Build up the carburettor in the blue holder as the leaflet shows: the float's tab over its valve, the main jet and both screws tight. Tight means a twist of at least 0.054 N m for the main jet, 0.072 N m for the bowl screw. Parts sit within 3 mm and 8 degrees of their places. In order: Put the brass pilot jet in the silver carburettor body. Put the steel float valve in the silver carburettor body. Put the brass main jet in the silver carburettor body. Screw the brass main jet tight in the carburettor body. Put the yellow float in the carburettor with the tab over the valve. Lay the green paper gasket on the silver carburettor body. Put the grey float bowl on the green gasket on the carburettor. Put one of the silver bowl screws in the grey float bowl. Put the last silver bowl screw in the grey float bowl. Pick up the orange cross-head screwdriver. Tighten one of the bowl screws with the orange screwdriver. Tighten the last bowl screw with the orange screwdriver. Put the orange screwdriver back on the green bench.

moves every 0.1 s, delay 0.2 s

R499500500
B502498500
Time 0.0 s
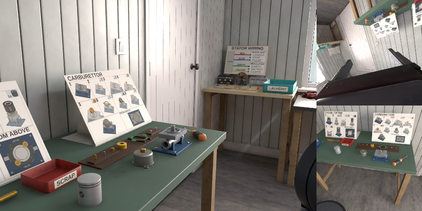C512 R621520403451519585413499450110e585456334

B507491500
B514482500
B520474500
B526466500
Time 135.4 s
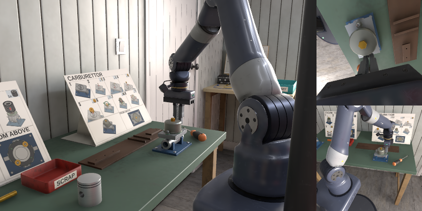C512 R521578513500600500413500548007e548466453

R501503500
hold
hold
hold
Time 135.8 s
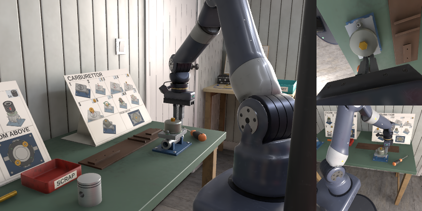C512 R521579513500600500412500548007e548466453

R500501499
R500503499
R500504500
R500504500
hold
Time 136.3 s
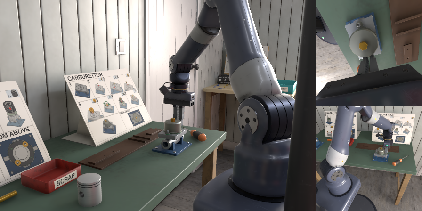C512 R521580513500600500412500548007e548466453

hold
R501501500
R501498500
R500498499
hold
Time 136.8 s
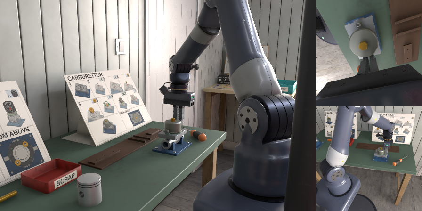C512 R521580513500600500412500548007e548466453

R500502499
R500505499
hold
hold
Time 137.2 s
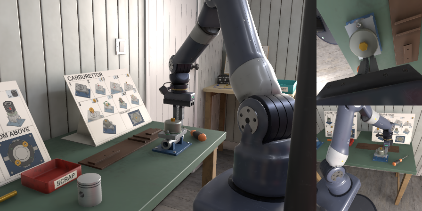C512 R521580513500600500412500548007e547466453

R500501500
R501498500
R501498501
R501499501
R501502501
R501504500
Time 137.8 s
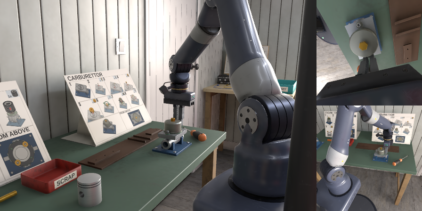C512 R521580513500600500412500548007e548466453

R501504500
hold
hold
R501501500
R501498500
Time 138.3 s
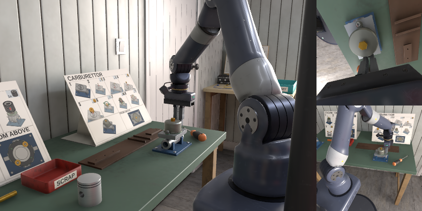C512 R521580513499600500413499548007e548467454

R501498499
R501499498
R501502498
R500504499
R500504500
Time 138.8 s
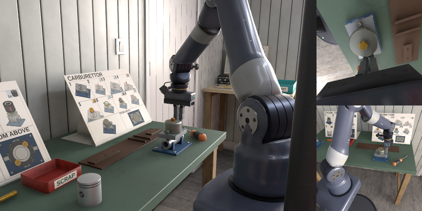C512 R521580513500600500413500548007e548466453

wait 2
R500501500
R500498500
R499498500
R499499501
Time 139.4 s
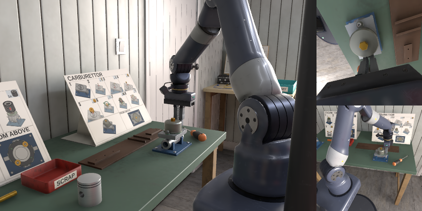C512 R521580513500600500413500548007e548466453

R499502501
R500504500
R500503499
R501502500
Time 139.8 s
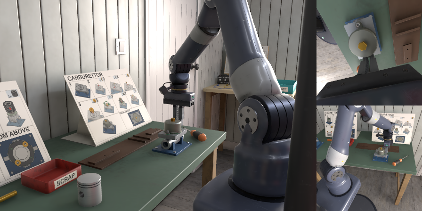C512 R520580513500600500412500548007e547467454

hold
hold
R501501500500500500514
R501501500500500500505
hold
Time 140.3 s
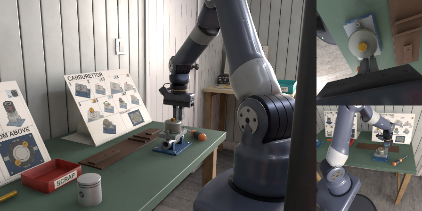C512 R520581513500600500412499548007e547467454

hold
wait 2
R500495499500500500539
R500491499
R500487500
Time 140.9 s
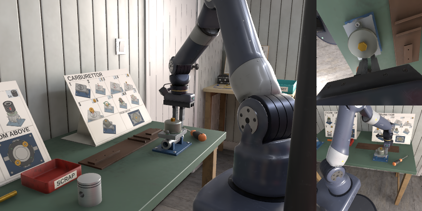C512 R521581513500600500413500548013e547467454

R501484500
R501482500
R501482500500501500500
R504481501501508500500
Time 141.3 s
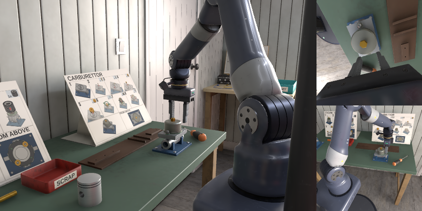C512 R521575513500600500413500548049e548465451

R508482503502517501500
R513487507503526503500
R517494509504534503500
R518499509504537504500
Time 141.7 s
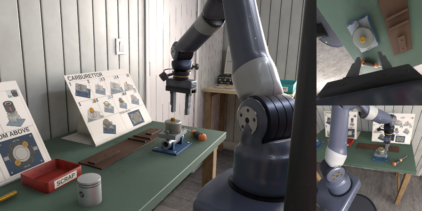C512 R522568514499600502419498559051e551463447

R516502508504536505500
R514505507504537506500
R513506506504537506500
R512508506503536507500
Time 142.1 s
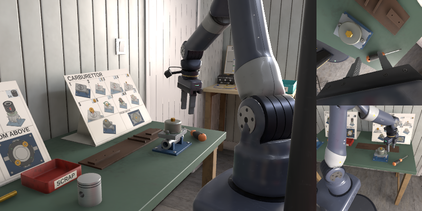C512 R530567518496599510468489594051e555461445

R511509506503536508500
R511510505503536508500
R511510505502535509500
R511511505502536510500
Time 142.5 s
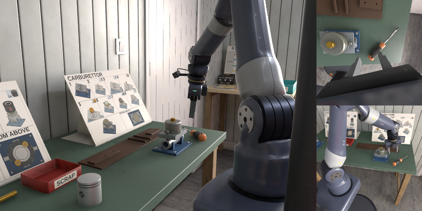C512 R535571521493598519524484596051e557461446

R511512505502536511500
R511514506502535511500
R511516506501534512500
R511517506501529511500
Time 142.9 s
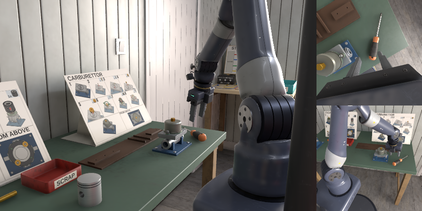C512 R540576523491596526572489568051e558462447

R510518504501522508500
R506514502501512504500
R502509501
R500504500
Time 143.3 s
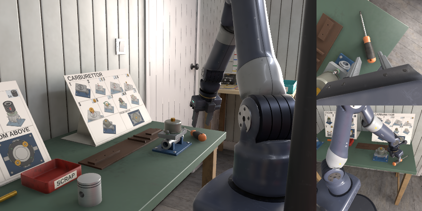C512 R544583526489594531593499537051e560464452

hold
R500499499500500500500
hold
hold
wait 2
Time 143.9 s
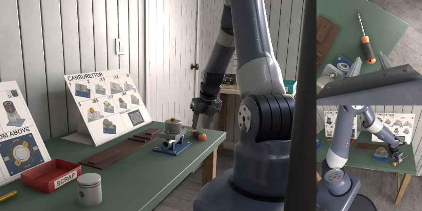C512 R544586526489594532594500533051e560465454

hold
R500506499
R499512498
R499512499
R500510499
R501508500
R500508500
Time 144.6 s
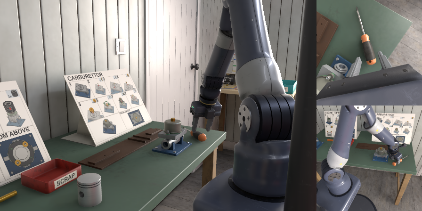C512 R544590525489594532594500533051e559466456

R500508500
R500508499
R501508499
R500508500
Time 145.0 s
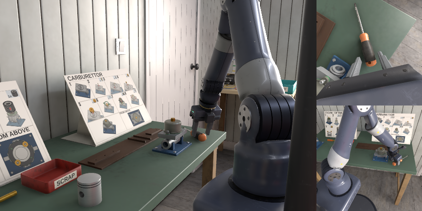C512 R544594526489594532594500533051e559468459

R500507500
R500505500
hold
hold
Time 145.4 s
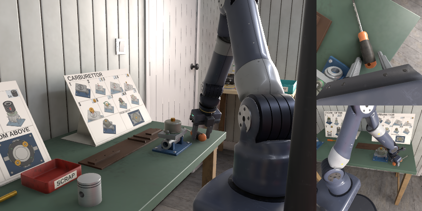C512 R544597526489594532594500533051e558470462

hold
hold
hold
R500500499
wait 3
R500499500500500500460
R500499500500500500460
R500500499500500500460
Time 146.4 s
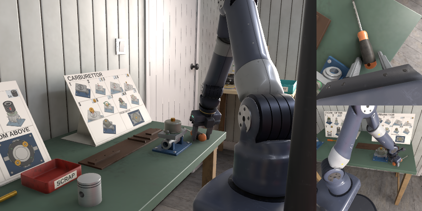C512 R544598525489594532594500533051e558470462

R501500499500500500461
hold
hold
hold
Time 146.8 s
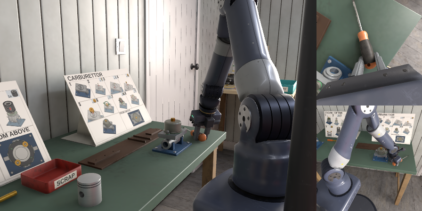C512 R544598526489594532594500533032e558470462

hold
R500491499495501499500
R500480498489503497500
R500468499482508495500
R500460499477514494500
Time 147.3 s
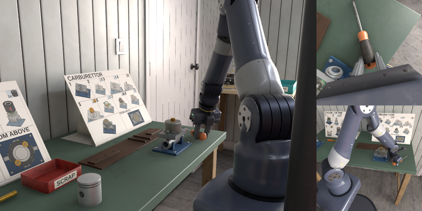C512 R544595525490596527595501532032e558470462

R500457499475521495500
R500459499474526497500
R499463500475529501500
R498468500476530503500
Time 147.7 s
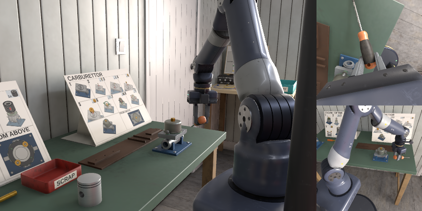C512 R544579525500600494600500507032e557469460

R498472500478530506500
R497474500479531509500
R497477501480532511500
R497480501481531513500
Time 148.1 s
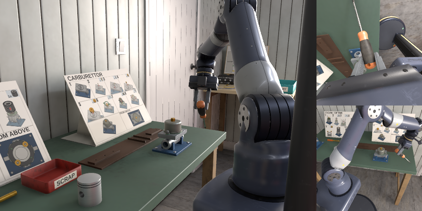C512 R543565525484591463593500462032e560475469

R497483501482530516500
R497485502484529518500
R497488502485528521500
R497491502486525524500
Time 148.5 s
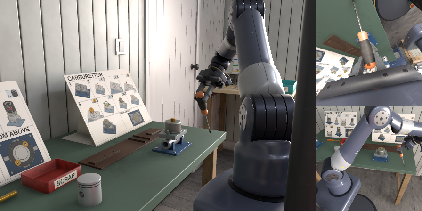C512 R542557526447572455565500424032e568480474

R498496502488519525500
R499500501490512523500
R499505501494506514500
R500507500498501505500
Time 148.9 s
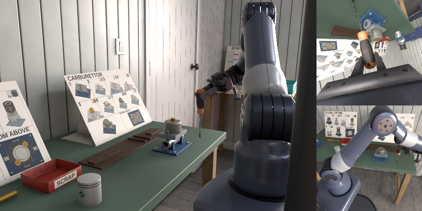C512 R541554527414538467536501407032e578483476

R500505499
hold
hold
R499505499503500491507
